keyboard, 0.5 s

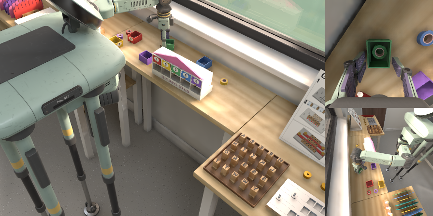R 31 923 1394, 5 100 0, -6 0 -100, 62. Base. Camera 1862, 1 71 70, 100 -2 0

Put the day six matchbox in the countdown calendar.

> f1 x17
